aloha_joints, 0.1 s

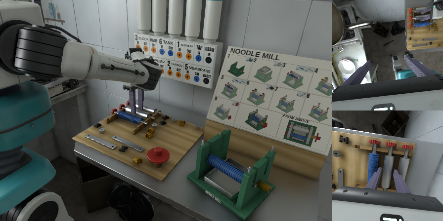R joints 66 15 -74 64 -114 88 -42, 552 -103 49, -1 0 -100, 100 -5 -1, 44. L joints 132 55 -95 116 -54 105 -115, 331 230 406, 0 0 -100, 0 -100 0, 128. Torso joints 401. Base. Camera -250 -695 578, 77 42 -47, 49 -87 2
[2.311, 0.958, -1.663, 2.029, -0.951, 1.833, -2.005, 1.00, 1.158, 0.270, -1.297, 1.111, -1.988, 1.530, -0.730, 0.35, 0.401, 0.000, 0.000, 0.000]

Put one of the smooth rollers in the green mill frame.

[2.311, 0.957, -1.663, 2.029, -0.951, 1.833, -2.005, 1.00, 1.144, 0.264, -1.305, 1.094, -1.997, 1.508, -0.736, 0.35, 0.401, 0.000, 0.000, 0.000]
